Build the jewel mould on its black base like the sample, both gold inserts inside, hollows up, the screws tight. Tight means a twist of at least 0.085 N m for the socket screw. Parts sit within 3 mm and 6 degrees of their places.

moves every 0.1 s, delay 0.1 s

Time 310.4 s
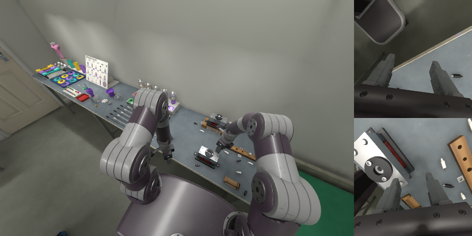C549 R578684341499600499581502558050e570571301 L484687328500600500471500596070e480560317

R562510502500495499500
R563511502500494499500
R563512502500495499500
R562513502500495499500
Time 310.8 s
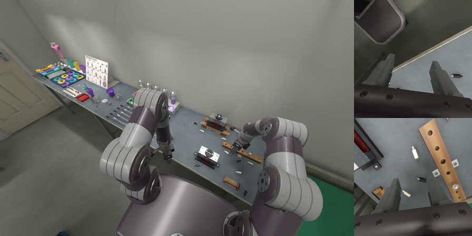C549 R604689342499600499577502564050e585579301 L484687328500600500471500596070e480560317

R561515502501495499500
R556516502501495499500
R550517502501496499500
R536516501500497499500
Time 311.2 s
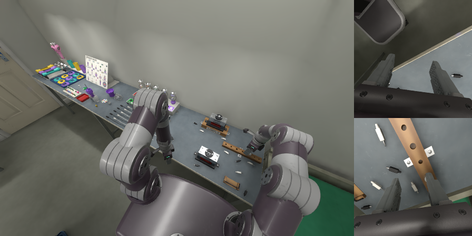C549 R625695343499600499573502569050e595588301 L484687328500600500471500596070e480560317

R522513500
R509507500
R502502500501500499500
R499499501
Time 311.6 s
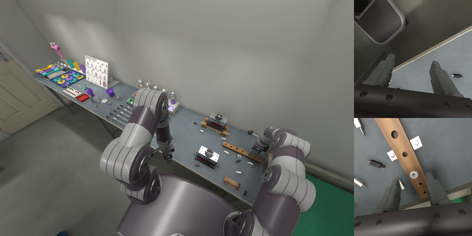C549 R633700343499600499571501570050e601598300 L484687328500600500471500596070e480560317

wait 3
R499499500
hold
R499499500
hold
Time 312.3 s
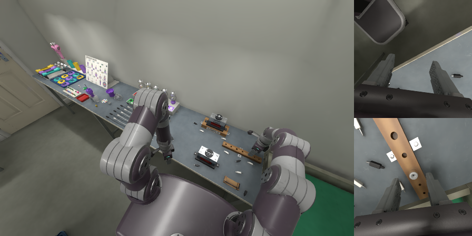C549 R633700344499600499571501570050e601598301 L484687328500600500471500596070e480560317

hold
R500503500500500500480
R500507500
R499513499
R499516499
